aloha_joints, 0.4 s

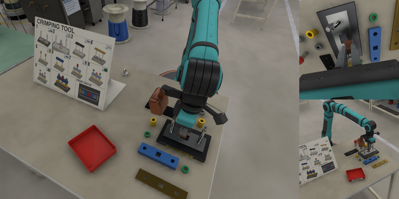R joints -15 12 87 0 81 102, 755 182 89, 0 0 -100, 100 5 0, 11. Base. Camera 1091 219 564, -61 -31 -73, -48 88 3
[-0.256, 0.206, 1.514, 0.002, 1.418, 1.777, 0.10, 0.000, 0.000, 0.000]

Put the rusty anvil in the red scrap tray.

[-0.154, 0.331, 1.307, 0.002, 1.501, 1.677, 0.00, 0.000, 0.000, 0.000]
